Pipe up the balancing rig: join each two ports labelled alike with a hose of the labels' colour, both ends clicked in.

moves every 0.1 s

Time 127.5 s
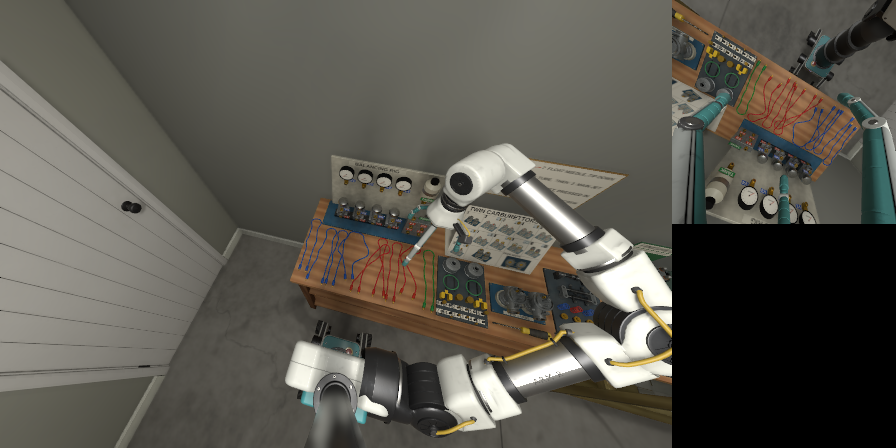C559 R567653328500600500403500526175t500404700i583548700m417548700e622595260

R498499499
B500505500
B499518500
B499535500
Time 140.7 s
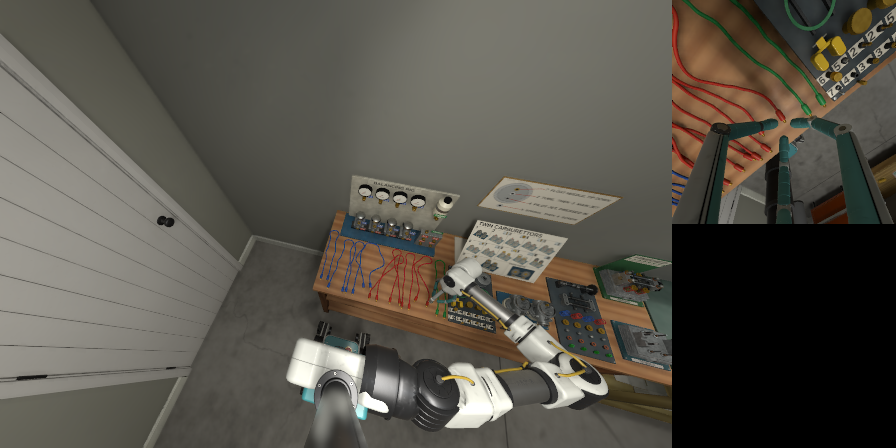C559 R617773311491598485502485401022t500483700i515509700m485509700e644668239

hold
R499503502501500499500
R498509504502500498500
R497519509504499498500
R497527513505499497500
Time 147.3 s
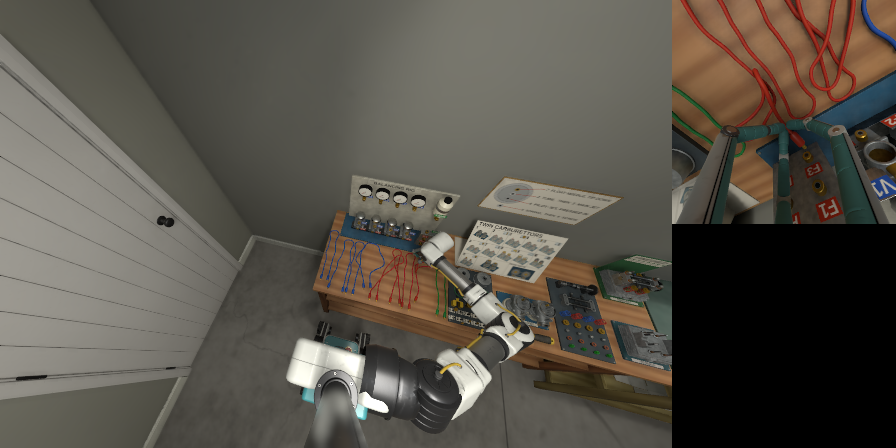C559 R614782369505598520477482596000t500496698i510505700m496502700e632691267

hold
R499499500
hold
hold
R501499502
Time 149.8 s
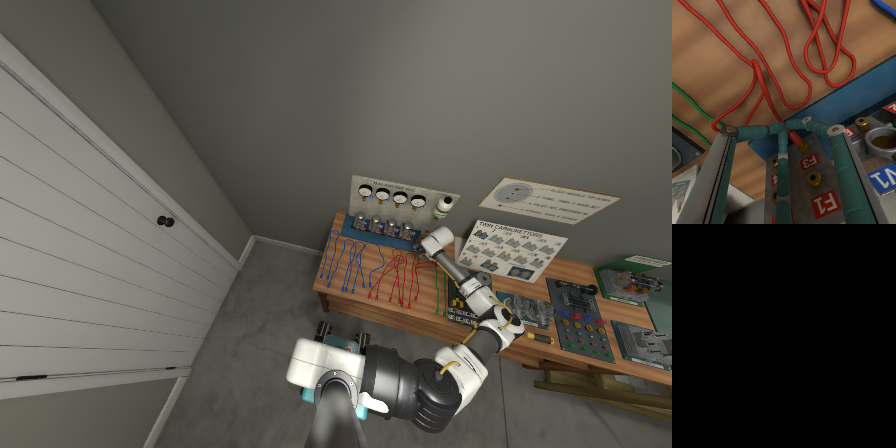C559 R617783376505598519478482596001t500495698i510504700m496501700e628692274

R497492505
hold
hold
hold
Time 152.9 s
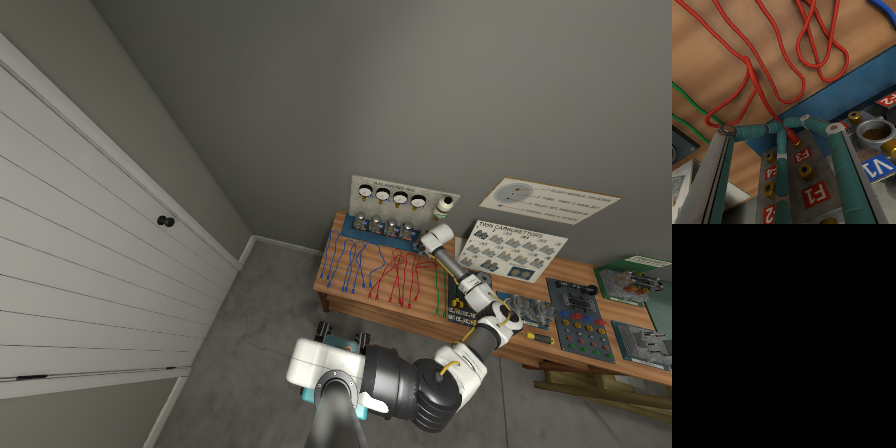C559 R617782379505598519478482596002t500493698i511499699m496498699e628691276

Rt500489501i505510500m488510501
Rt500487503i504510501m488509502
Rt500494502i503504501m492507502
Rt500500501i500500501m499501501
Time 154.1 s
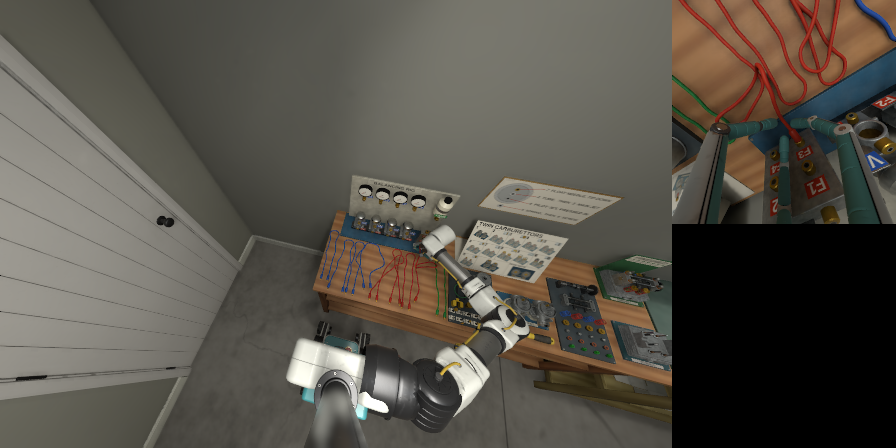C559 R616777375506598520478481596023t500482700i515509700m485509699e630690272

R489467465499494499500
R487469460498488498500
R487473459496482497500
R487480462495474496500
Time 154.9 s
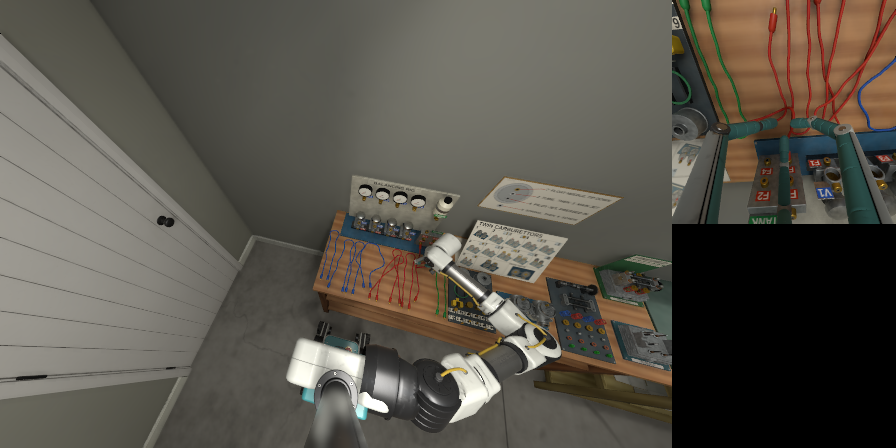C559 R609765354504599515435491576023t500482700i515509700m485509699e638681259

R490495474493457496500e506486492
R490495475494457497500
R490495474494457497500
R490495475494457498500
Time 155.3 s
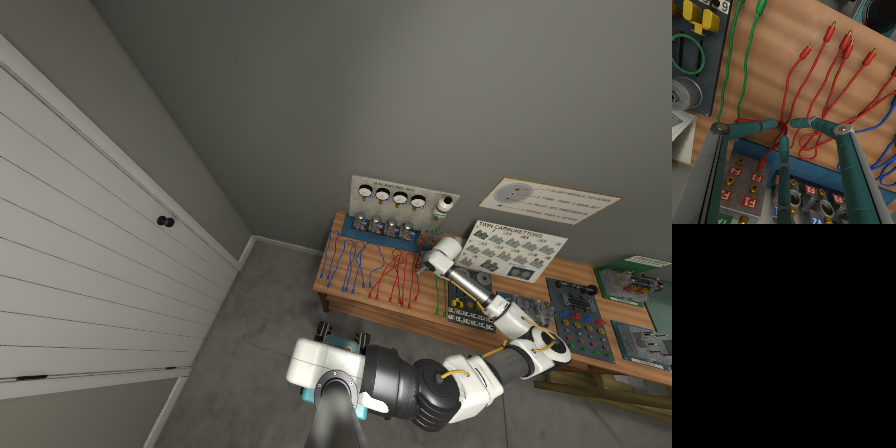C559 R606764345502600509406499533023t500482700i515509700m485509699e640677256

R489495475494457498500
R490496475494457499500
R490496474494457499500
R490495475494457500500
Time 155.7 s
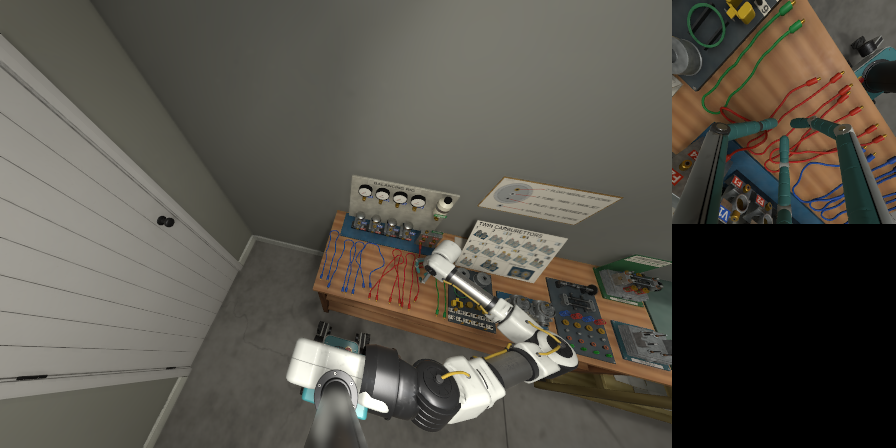C559 R603763337501600503401501486023t500482700i515509700m485509699e641675253

R490495474495457501500
R490495475495457501500
R490497475495457502500
R490499475495457502500
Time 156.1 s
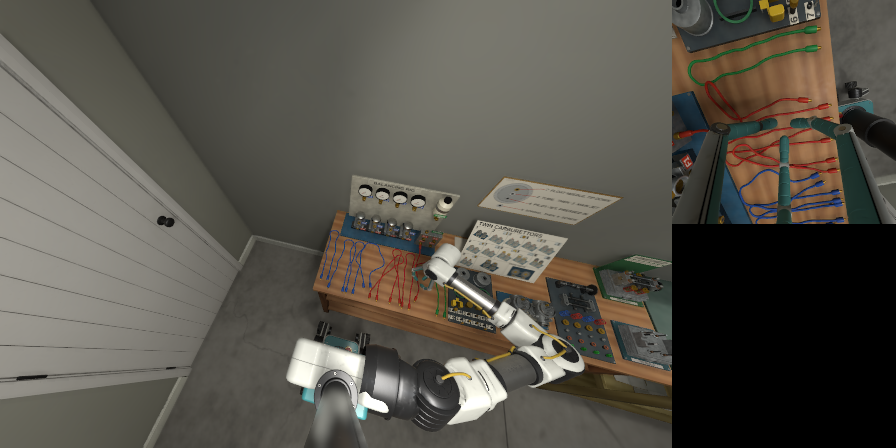C559 R601762330499600498415499447023t500482700i515509700m485509699e642673251

R490502475495457503500
R490505474495457504500e503493492
R490509474496457504500
R490512474496457505500
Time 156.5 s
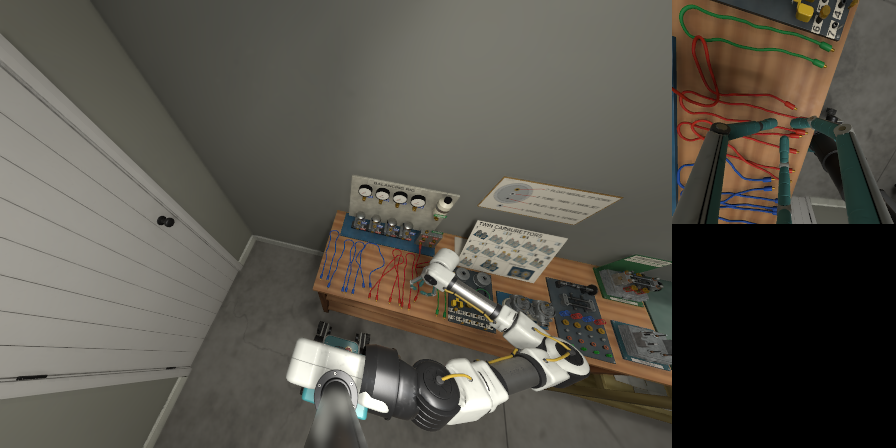C559 R597764321498600492453492412023t500482700i515509700m485509699e643671249

R490514475496457505500
R490515475496458506500
R491515476497460506500
R492514479497464506500
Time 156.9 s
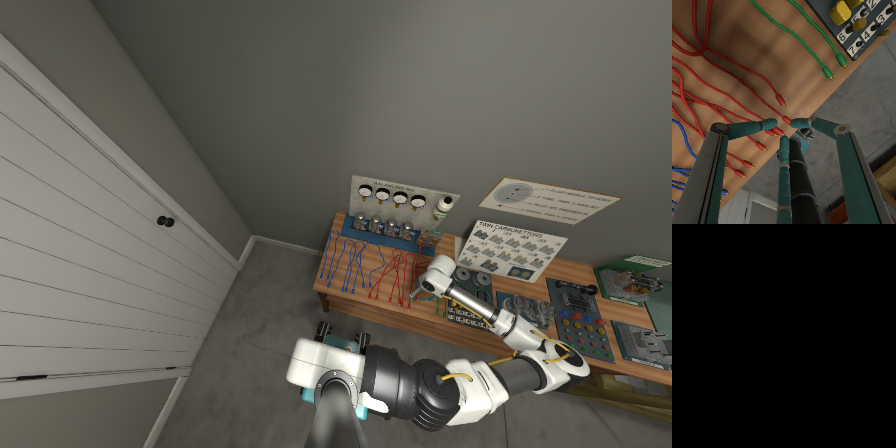C559 R595769313496599487498487401023t500482700i515509700m485509699e643672247

R492512482498470505500
R494508486498477504500
R495505490499484503500
R497502494499491502500
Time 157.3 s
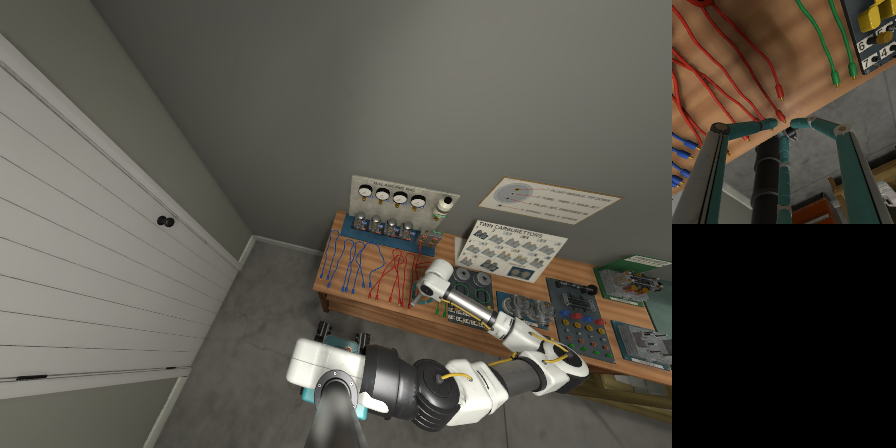C559 R593772308496599484523485404023t500482700i515509700m485509699e643673247

hold
hold
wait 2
R498503501501500500500
R497509504502499499500
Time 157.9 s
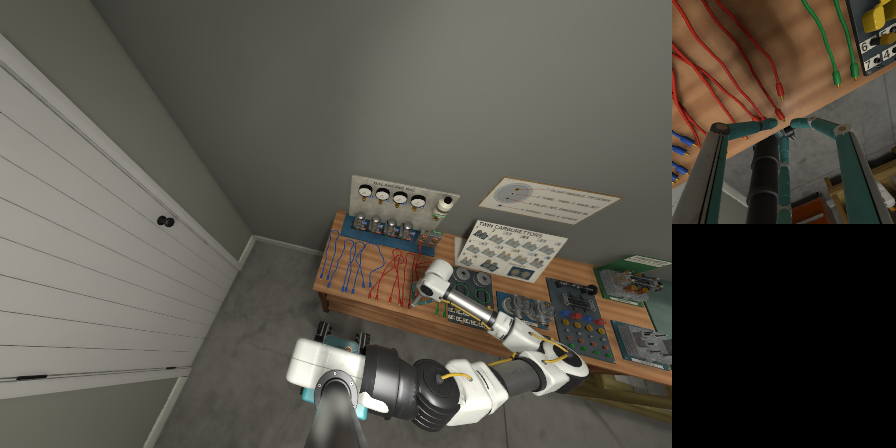C559 R593773308495598483525485404023t500482700i515509700m485509699e643673247

R495519508504499499500
R494527512505499498500
R494532513506500499500
R495532512505500499500
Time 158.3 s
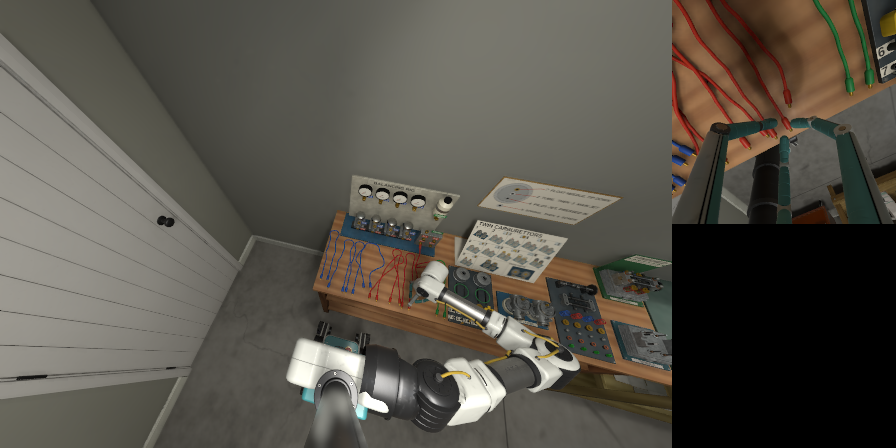C559 R592780312497599487526489404023t500482700i515509700m485509699e642677249

R496528508504500499500
R497522504
R499515500
R500510499t500504500i497498500m501499501
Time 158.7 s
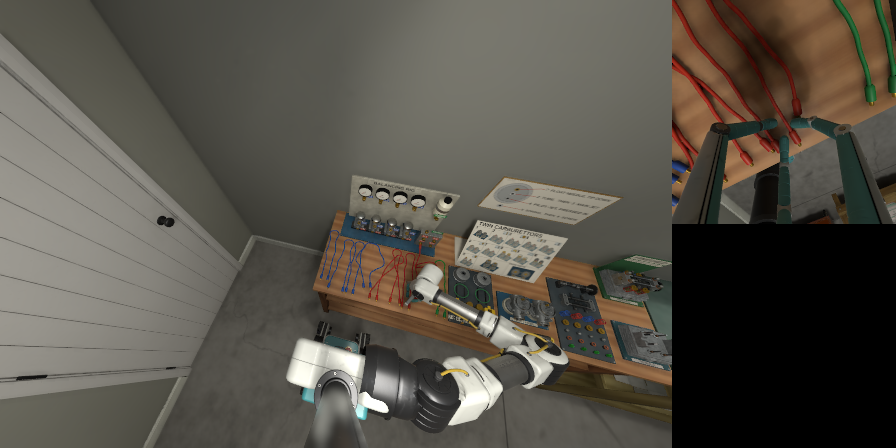C559 R591789314498600491526491404023t500482700i515509700m485509699e640681251

R500506498t500506500i495497500m503497501
Rt500506500i495497500m504497500
R499501499t500506500i495497500m505497500
Rt500506500i495497500m505497500
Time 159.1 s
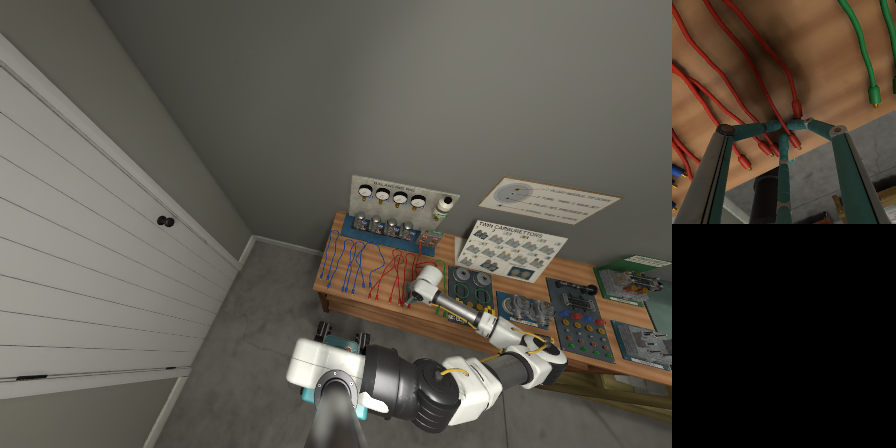C559 R592790314498600491526492404012t500488700i510506700m488507700e640682251

Rt500506500i495496500m505497500
Rt500507499i494495499m506497499
Rt500508499i493495499m507496499
Rt500503499i497497499m507496499
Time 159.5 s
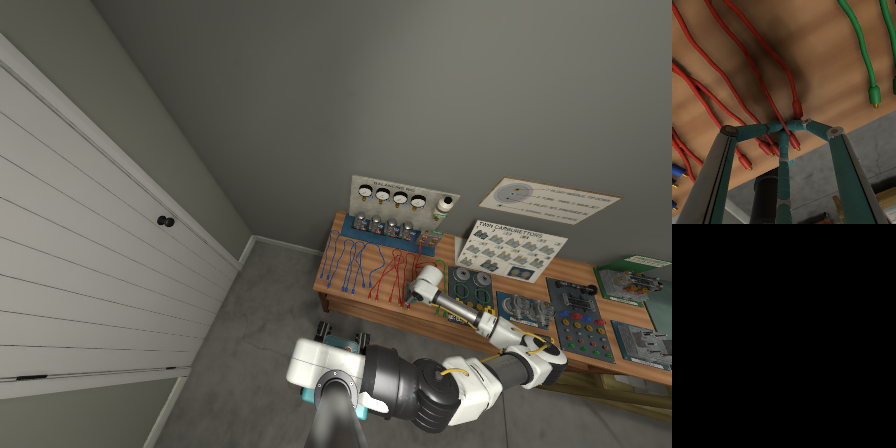C559 R592790314498600491526492404007t500491701i508506701m491505701e640682251

Rt500505498i495496498m505498498
Rt500512496i487491494m513493494
R499498499t500518493i479487490m520489490
R499493499t500521491i474484487m525486488
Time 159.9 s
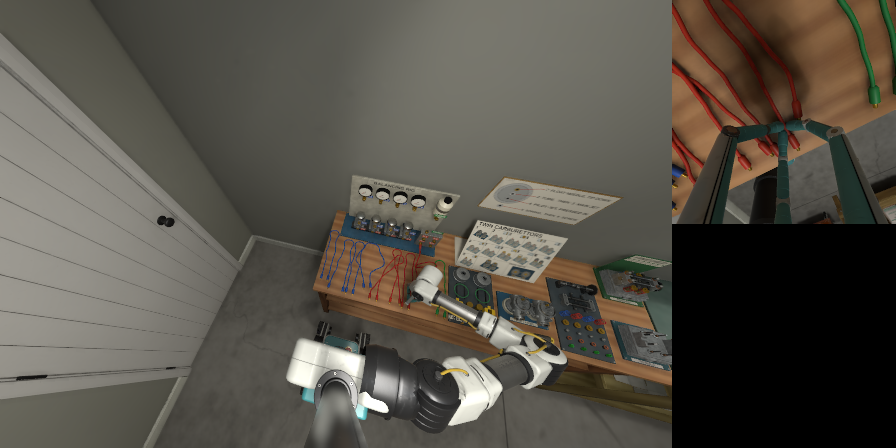C559 R592790314498600491526492404002t500494700i508505701m493502700e640682250

R499486499
R499479499
R499479499t500518493
R498482499
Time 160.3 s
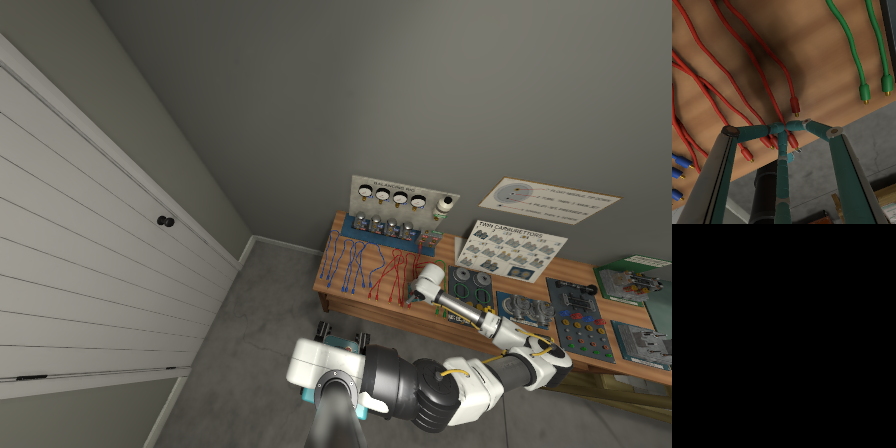C559 R592785314498600491526492404002t500495699i508506701m493501700e641680250

hold
R499493500
hold
hold
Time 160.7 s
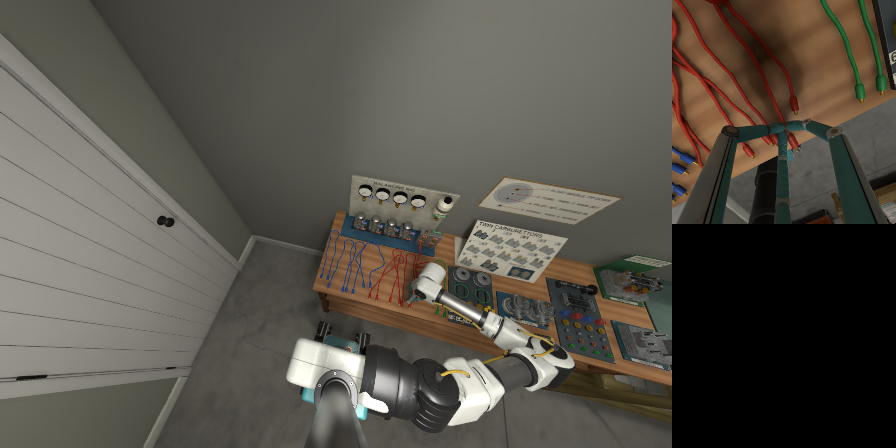C559 R592783314498600491526492404002t500495699i508506701m493501700e641679249

hold
R498499499
R499497500500501500500t500524489i467480482m530485484
R499494501500504499500t500525489i466479481m532484483
R501489504501510499500i465479481
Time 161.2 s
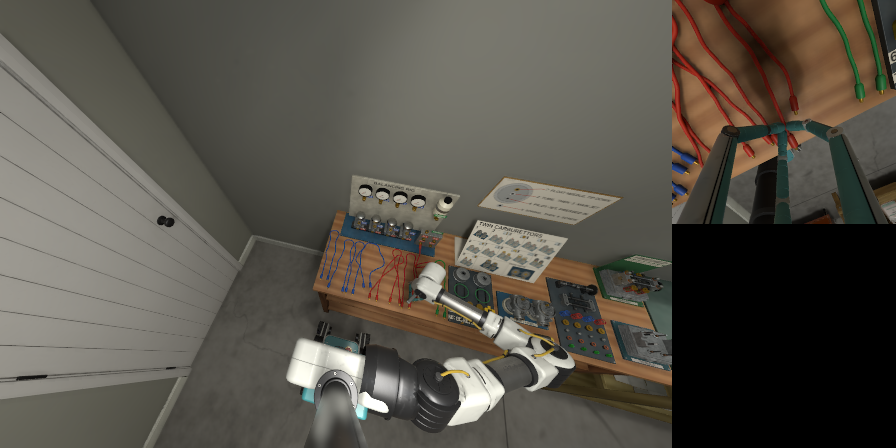C559 R592782314498600491525492404001t500495699i508506701m493501699e641678249

R503483507502516498500e503490497
R506475510502524497500
R508468513502531497500
R510463516503537497500
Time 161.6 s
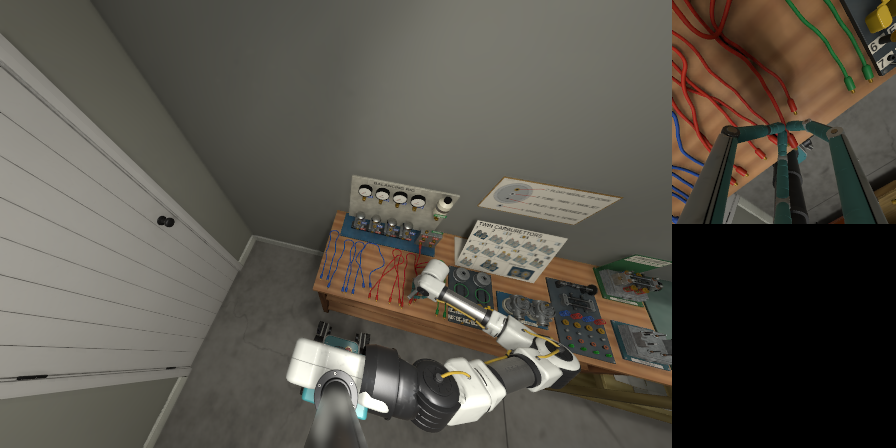C559 R594776317498600493503493400001t500495699i508506701m493501699e642676249

R511460517503540497500
R511461518504542497500
R512465519503543497500
R512472519504543498500
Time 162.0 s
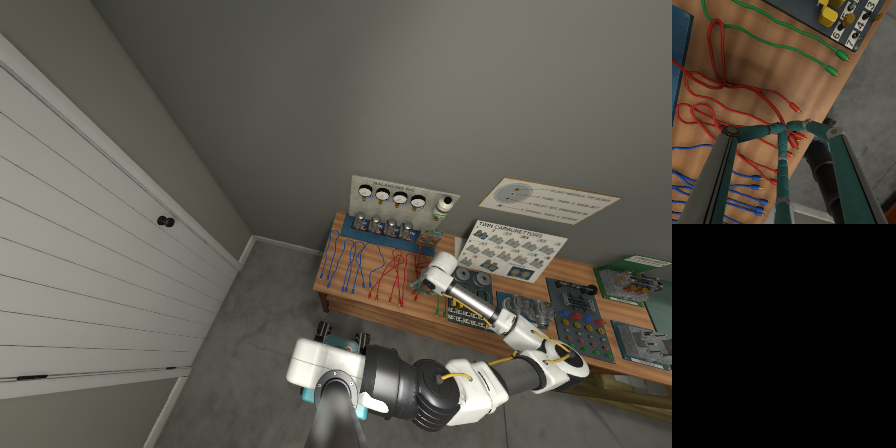C559 R597764323499600498459498409001t500495699i508506701m494501699e643672248

R513479519504543498500
R513487519504543499500
R514492518504543499500
R514496518504543500500
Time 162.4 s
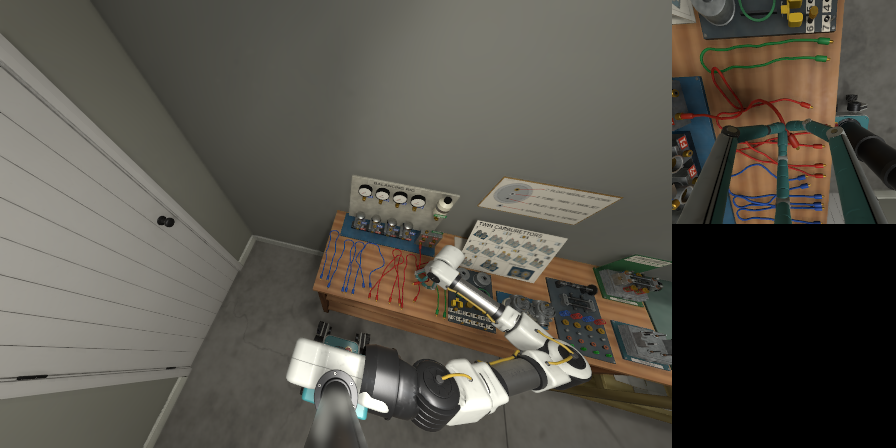C559 R602759330500600502422501437001t500495699i508506701m494501699e643672248

R514498518505543500500e500499501
R514499519505543501500
R514499519505543501500
R514499519505543502500
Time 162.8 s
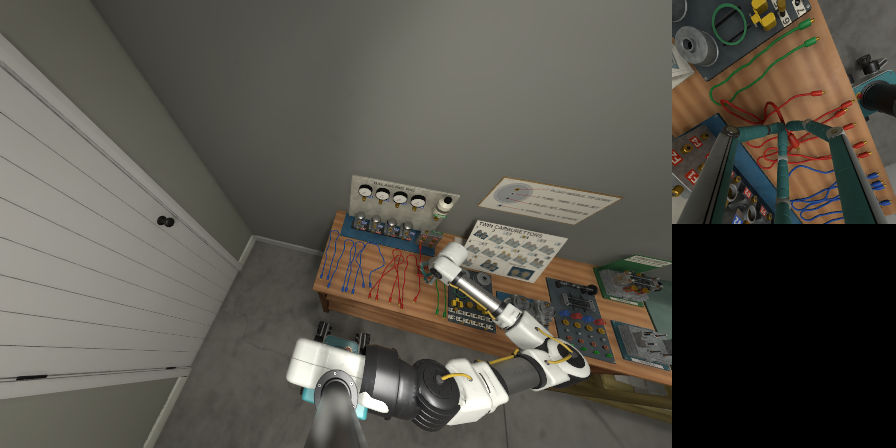C559 R607759336502600506402503480001t500495699i508506701m494501699e643672249

R514499518506544502500
R514501518506543502500
R515504520506543503500
R516510521506543504500
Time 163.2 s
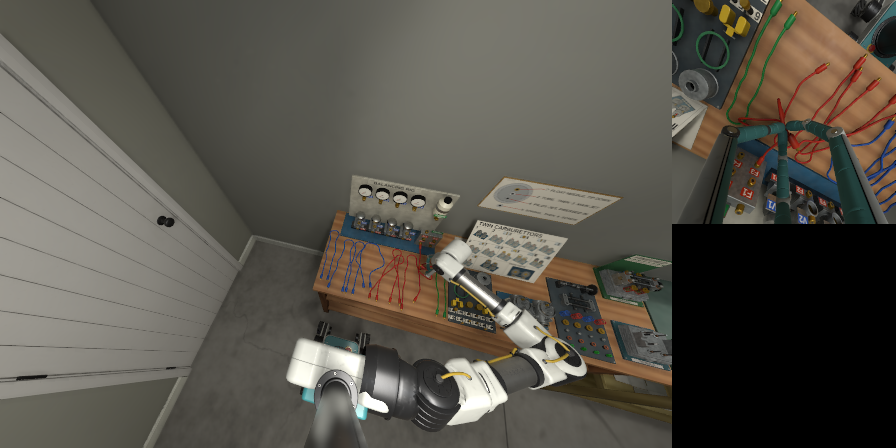C559 R612759343503599511404500527001t500495699i508506701m494501699e642673250

R517516523506543504500
R519522524506543505500
R519527525506542505500
R519530526506539505500t500525489e493515513
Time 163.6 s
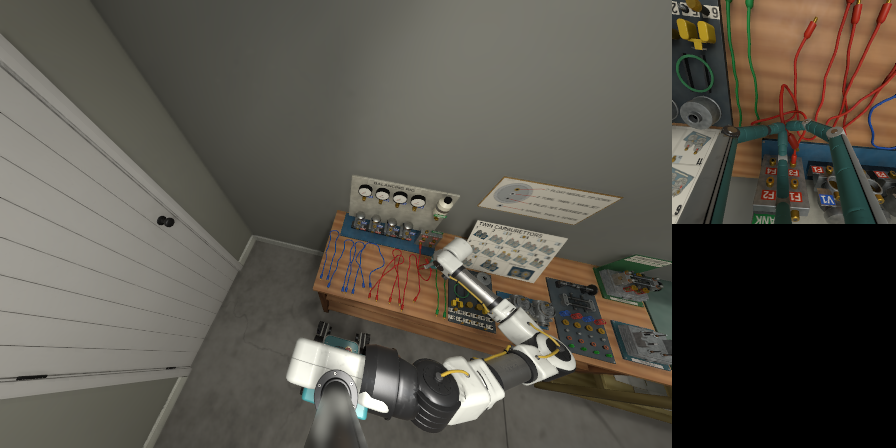C559 R618766350504599516426492567001t500495699i508506701m494501699e641678252

R518531527505535505500
R516529527504530504500
R512527526504524504500
R509523523503518503500
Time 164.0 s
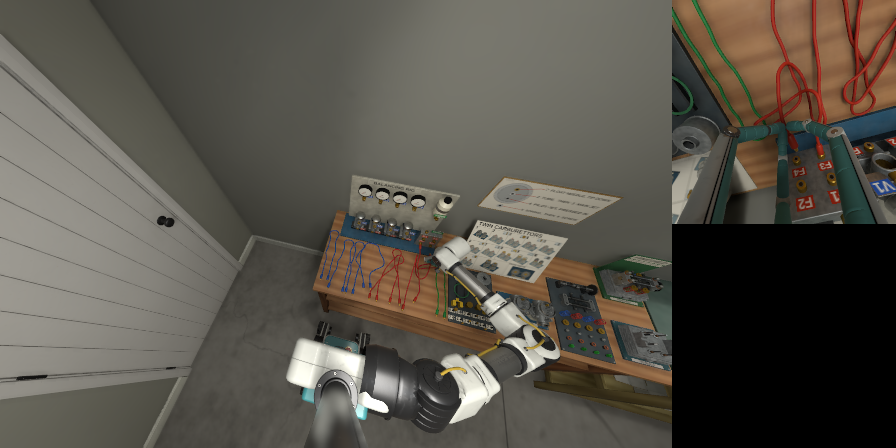C559 R624776359505598518455486588001t500496699i508506701m494501699e638683258

R506519520503512502500
R504513516502507501500
R503509512501504500500
R501505507
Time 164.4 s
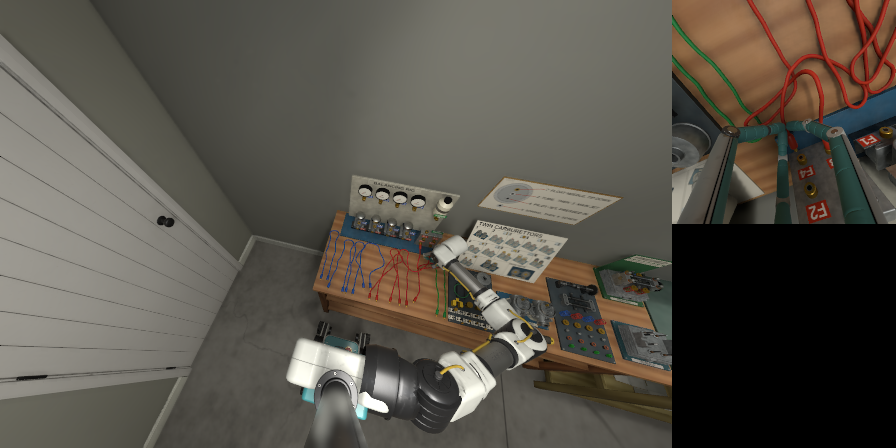C559 R626781365505598520465483592001t500496699i508506701m494501699e635687262

hold
hold
hold
hold
R499498503
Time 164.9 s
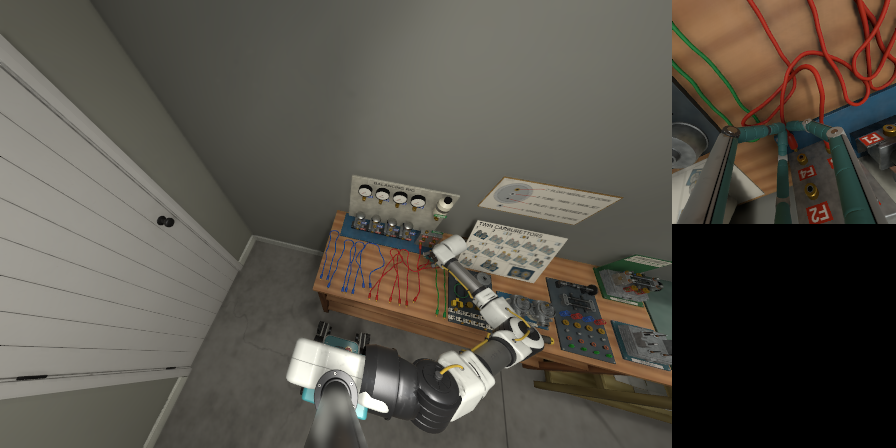C559 R627782366505598520466483592001t500496699i508506701m494501699e634688263

R499498506
R499498510
R500498511
R501499510
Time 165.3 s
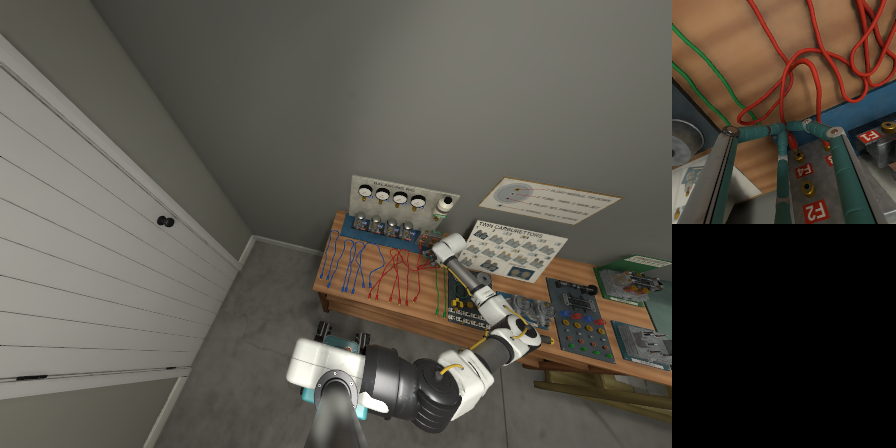C559 R627782369505598520466483592001t500496699i508506701m494501699e633688265

R501499508
R501501505
R501501504
R500502503
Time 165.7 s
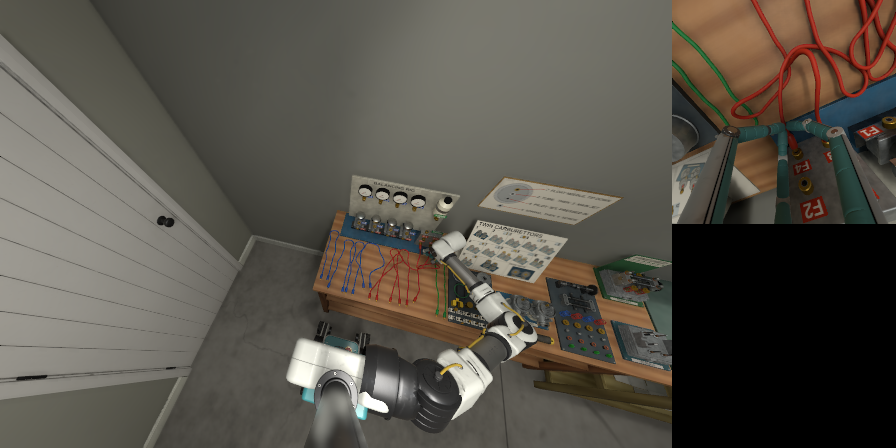C559 R628783371505598520466483592001t500496699i508506701m494501699e632689267

R500502503
R500502503
R501501503m532484483
R501500503
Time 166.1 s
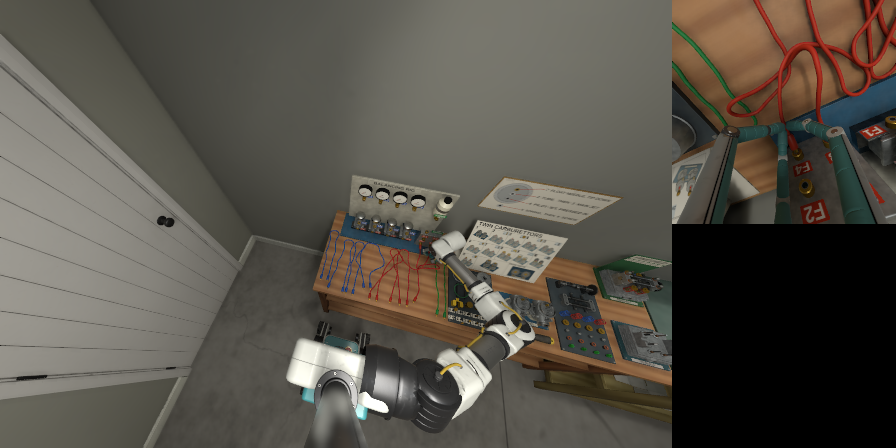C559 R628784372505598520466483592001t500495699i508506701m494501699e632689269

R501497504
R500495504
R500492504i465479480
R500491505501501500500
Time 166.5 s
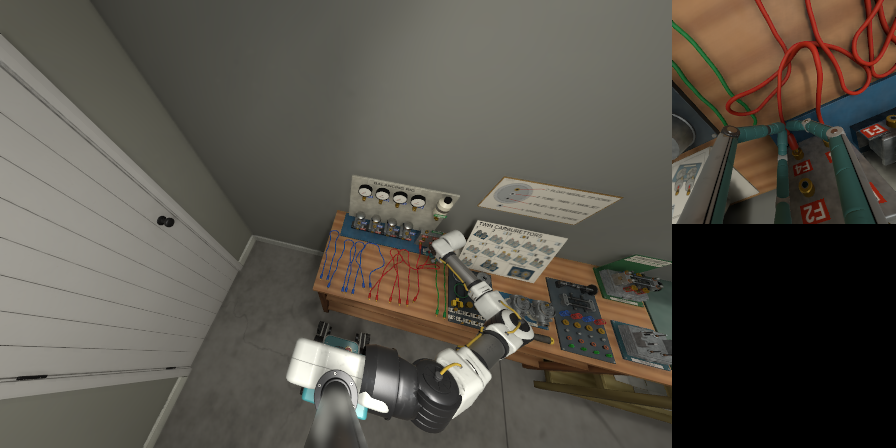C559 R628784373505598519466483593001t500495699i508505701m494501699e631689269

R500490505
R500490505
R500491505t500526488
hold
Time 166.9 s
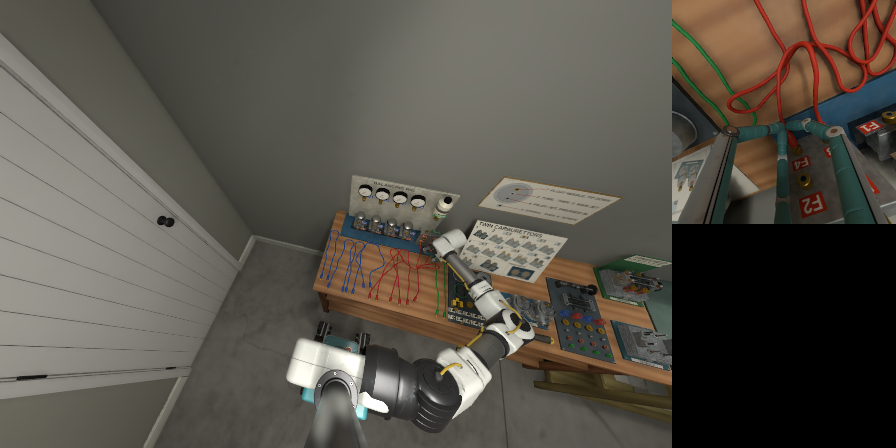C559 R628782373505598519467483593001t500495699i508505701m494500699e632689270

hold
hold
hold
R501496506t500528487i462478478m534484481
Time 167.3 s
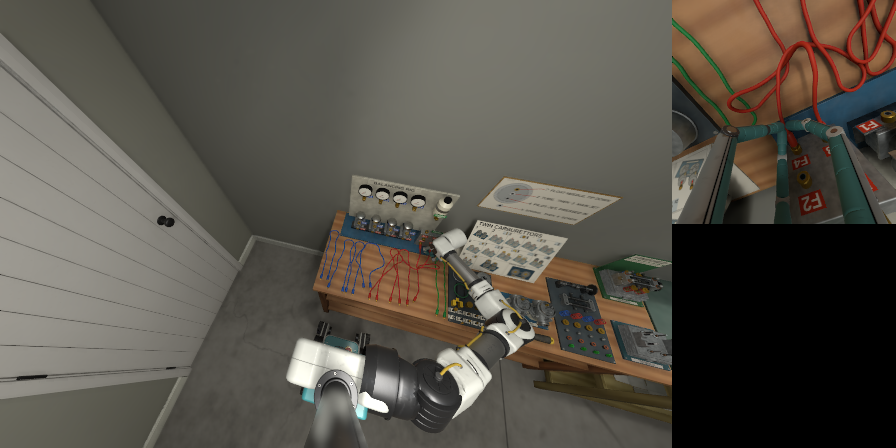C559 R628782373505598519467483593001t500494699i508505701m494500699e632689270

R502495509
R503495512
R503494515t500529487
R502493518m534485481
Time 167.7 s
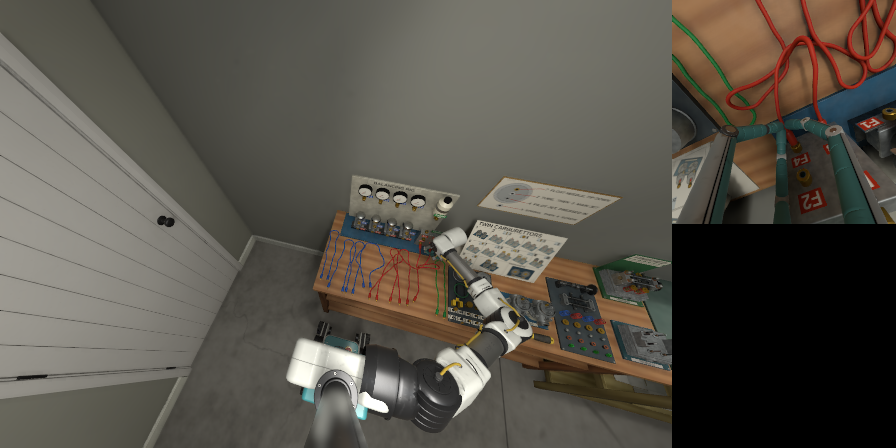C559 R629782375505598519467484593002t500493700i509502701m495498699e631689272

R501493520502500499500
R500493519
R500494517t500531486
R500494516
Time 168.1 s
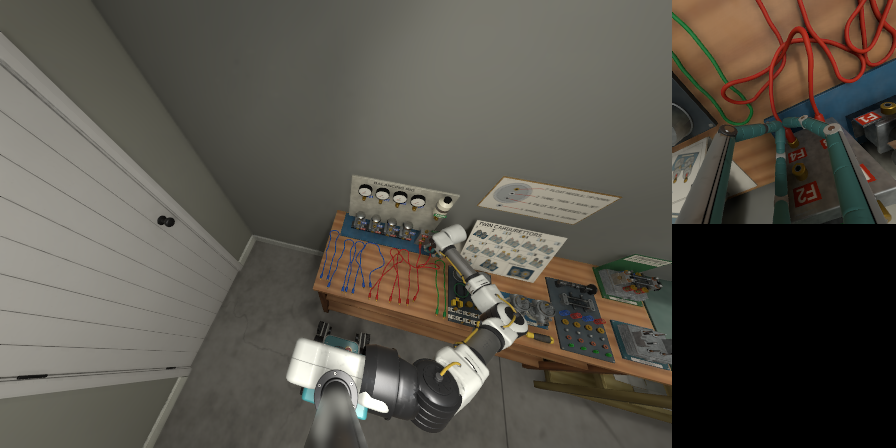C559 R630781378505598518467485593005t500490700i510497700m497495697e629689276

Rm531488483
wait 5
Rm530489484
hold
R498496508
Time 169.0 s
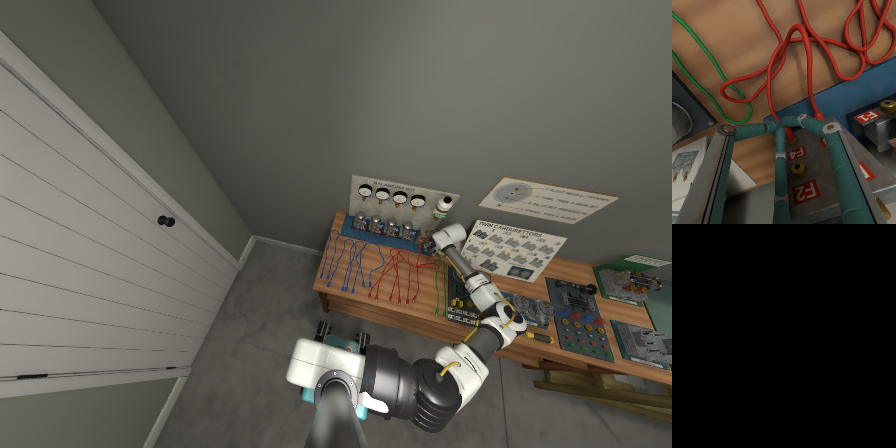C559 R630781379506598518467485593006t500489700i511495700m498495697e629689277

R498497503
R498498498
R498499494
R499499494t500528488i465490482m524492487
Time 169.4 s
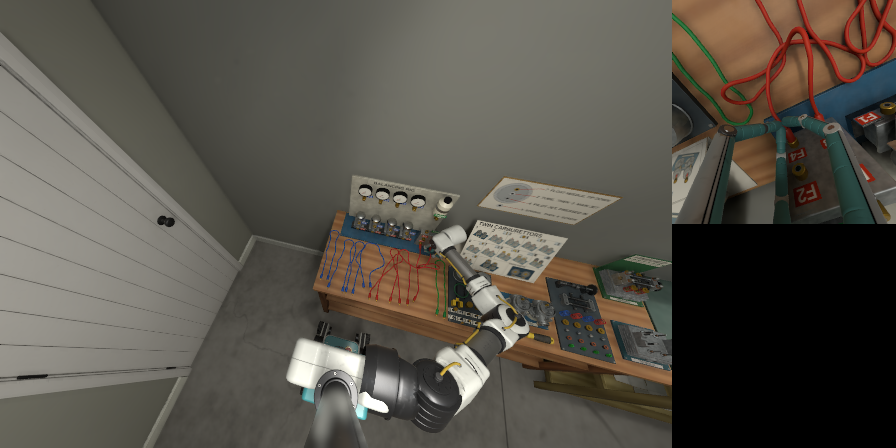C559 R629781377506598519467484593004t500491700i511497700m498496697e630689273

R499499495t500511495i483500492m508501496
Rt500495499i500508498m491509502
Rt500490501i505510500m488511503
Rt500488501i504511500m487511503
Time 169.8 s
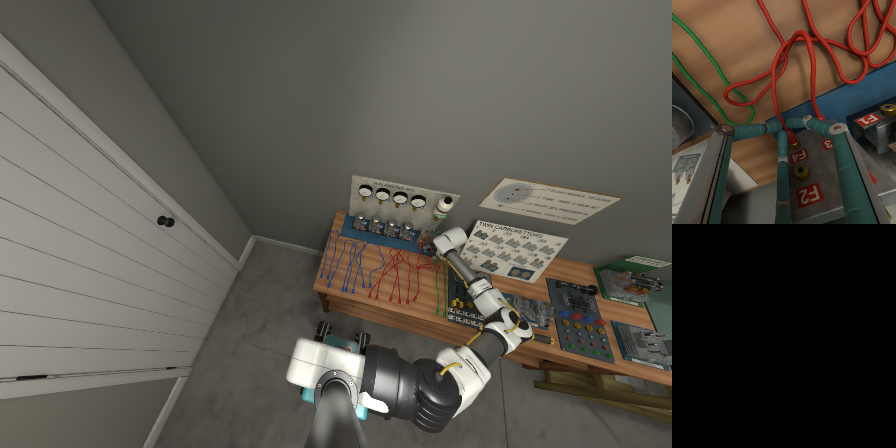C559 R630781375506598520467483593010t500488699i512505699m491503698e631689271

Rt500493501m490509502
Rt500499500i501501500m494505501
Rm500500501
Rm501499500
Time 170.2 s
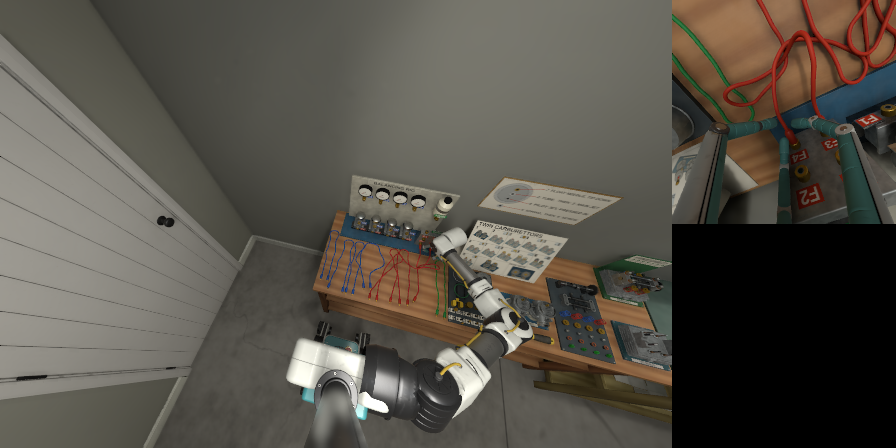C559 R629781375506598520467483593025t500482700i515510699m482511700e631689270

R499499498i500499500m502498500
R498496497m502499499
R498493495
R497486490m501499500
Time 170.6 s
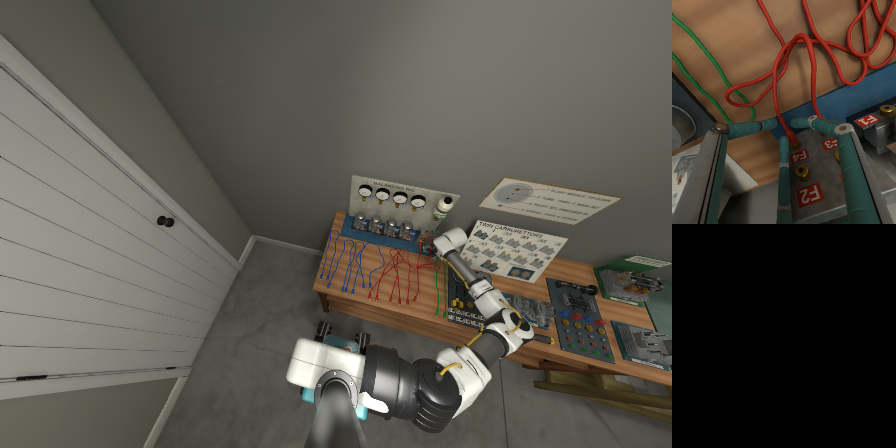C559 R629781374506598520467483593023t500482700i516509699m484509699e631689270

R495479484
R492472475499498500500e515483478
R487468467499495499500
R483468462498489498500
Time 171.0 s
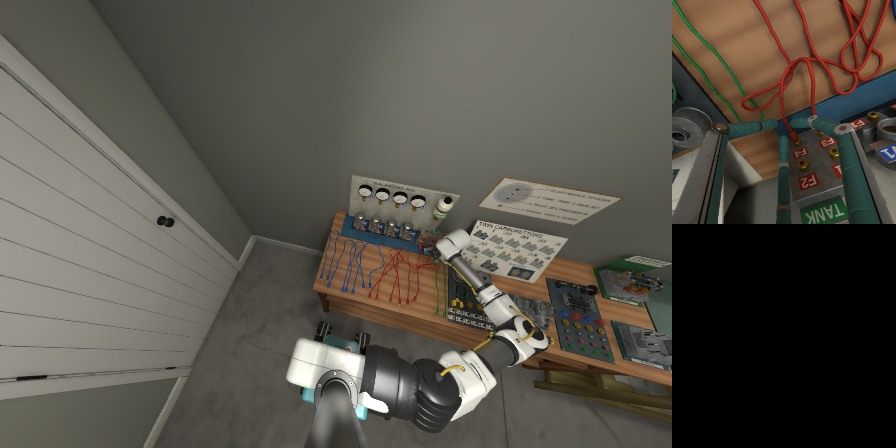C559 R628774368506598520465483592023t500482700i516509699m484509700e635685264

R479472460497483497500
R476478463495476497500
R474484467494469496500
R472489473493463496500
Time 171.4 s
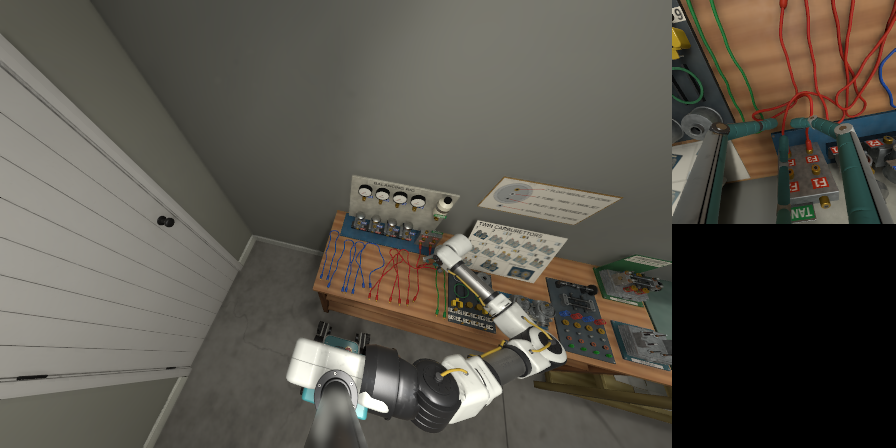C559 R620766356505598517440489580023t500482700i516509699m484509700e639679256

R472493476493460495500
R471494478493458496500
R471495478493457496500
R471495478493457497500
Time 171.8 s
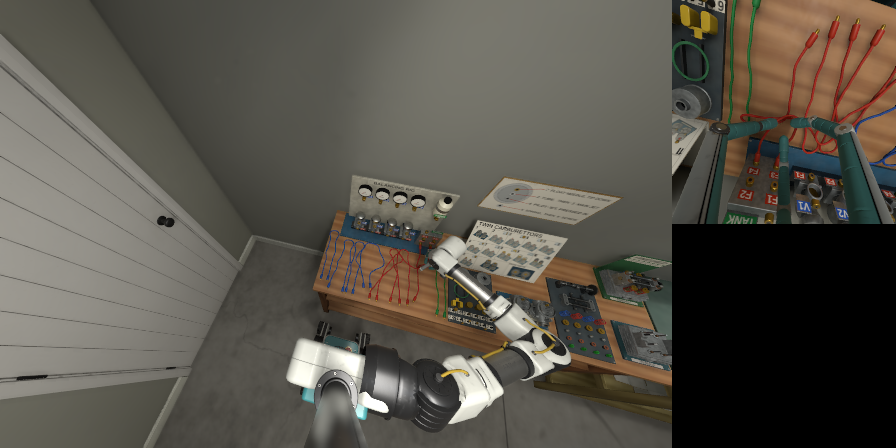C559 R611765348503599512411497545023t500482700i516509699m484509700e640678255

R471495478493456498500e502493501
R471495478494456498500e501493503
R472495479494456499500
R471496478494457499500
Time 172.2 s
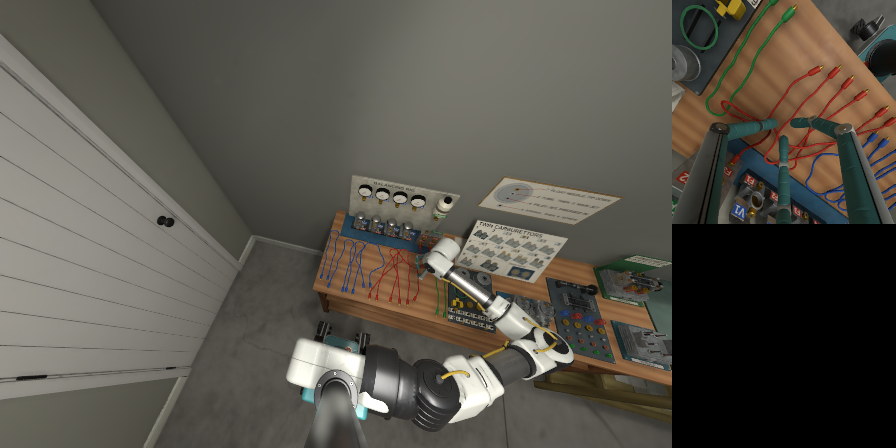C559 R602763341501600505400501499023t500482700i516509699m484509700e641676256

R471496479494457500500
R471496478494457501500
R471496479495456502500
R471497478495456502500
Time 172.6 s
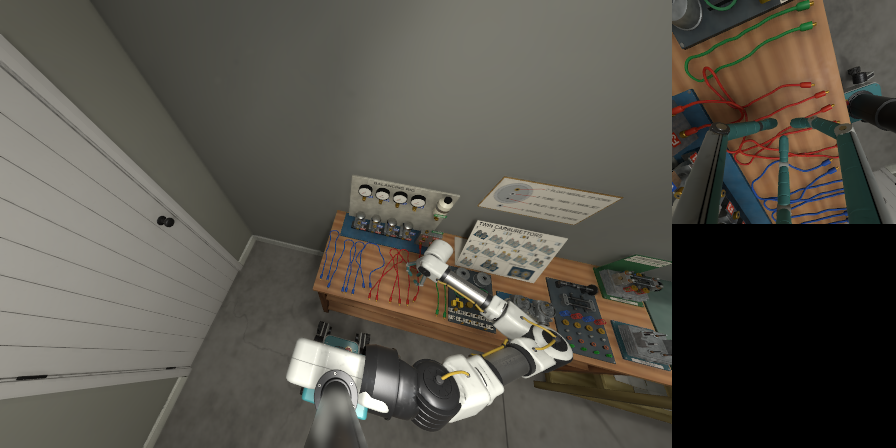C559 R593762334499600499412499453023t500482700i516509699m484509700e640675257

R471499478495456502500
R471503478495457503500
R471506479496457504500
R472510479496457505500e498502505
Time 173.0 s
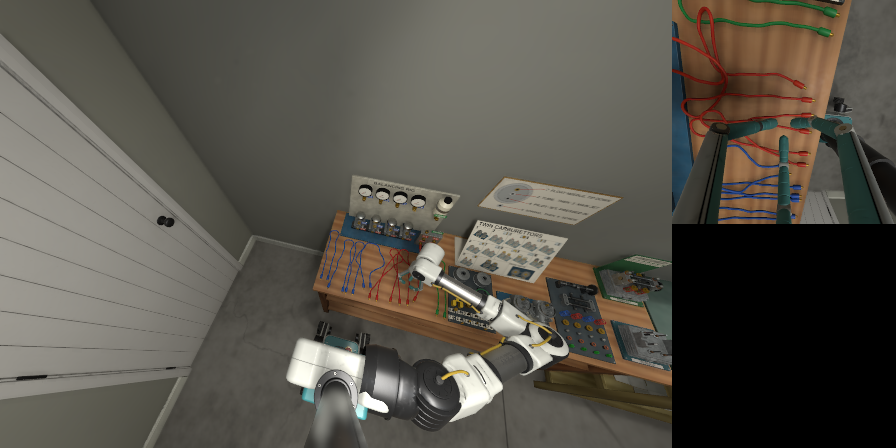C559 R585764327497600494443493418023t500482700i516509699m484509700e640676259

R471514479496456505500e497503508
R472516479496457506500
R472517479497458506500
R475515481497463506500
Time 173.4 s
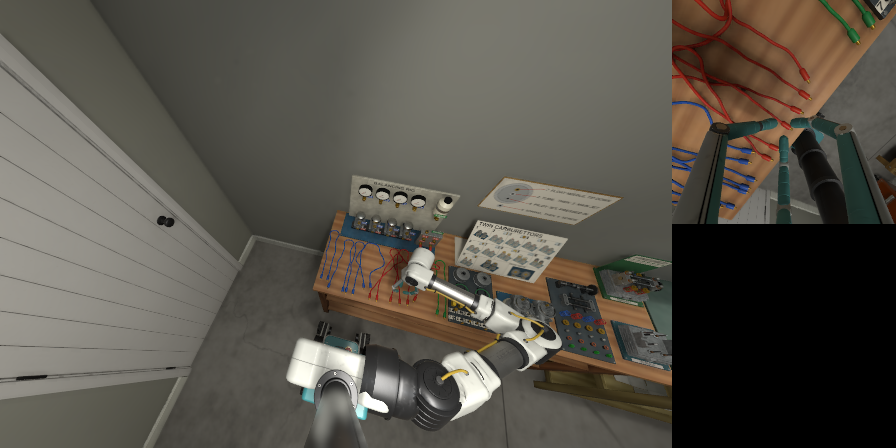C559 R576769320496599488487487402023t500482700i516509699m484509700e639678262

R478513482498467506500
R483509487498475505500
R487507491499482503500
R492504494499489502500
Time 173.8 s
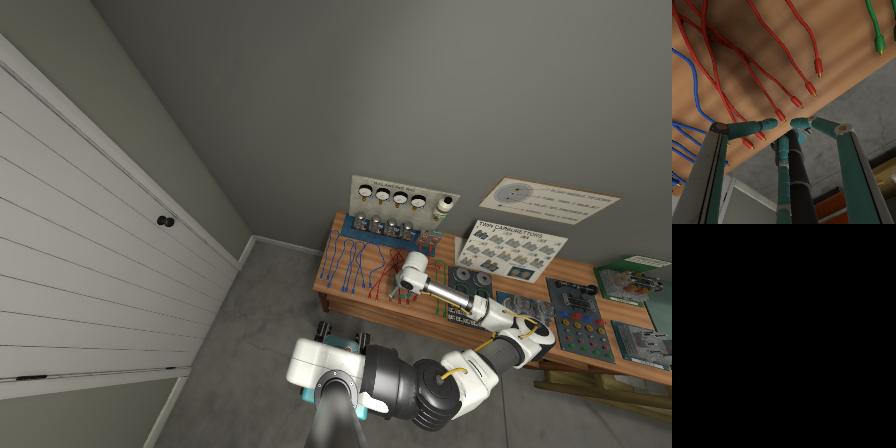C559 R571772316494599485513485402023t500482700i516509699m484509700e637680264

hold
hold
hold
hold
R498503502
